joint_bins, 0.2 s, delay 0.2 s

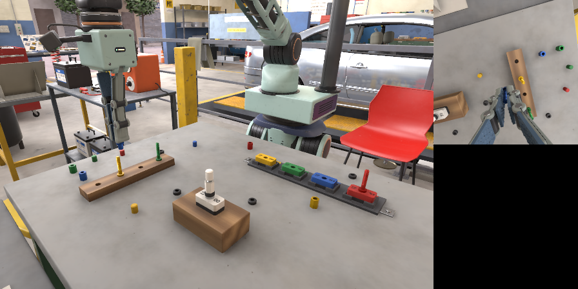R joints -8 52 -11 49 9 79 -1, 685 34 1018, 0 0 -100, 0 -100 0, 6. Torso joints 359. Base. Camera 917 511 1201, -67 -63 -39, -68 73 -1

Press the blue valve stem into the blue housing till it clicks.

113 110 128 161 125 113 140 1 128 128 128 128
